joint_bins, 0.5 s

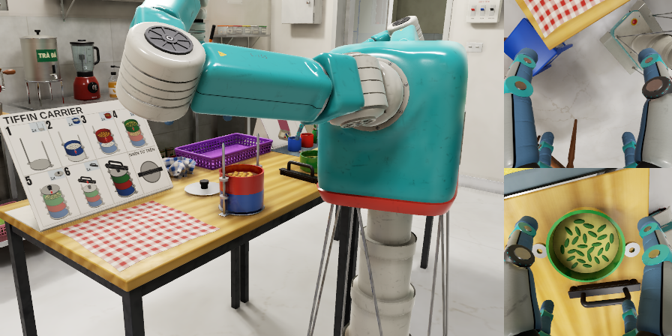R joints 41 108 -61 120 96 -64 -82, 311 -497 114, -1 -1 -100, -30 96 0, 126, tips 0 -73 123, 72 0 123, 0 73 123, -73 0 123. L joints 73 75 -34 125 -67 112 -18, 335 286 324, 0 -1 -100, 1 -100 1, 126, tips 0 73 123, 73 0 123, 0 -73 123, -73 0 123. Torso joints 427. Base. Camera -107 1008 469, 39 -88 -29, -91 -41 0

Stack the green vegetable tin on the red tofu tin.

119 115 123 122 113 137 131 255 128 128 128 128 128 128 128 128 128 128 128 128 128 128 128 128 128 128 128 255 128 128 128 128 128 128 128 128 128 128 128 128 128 128 128 128
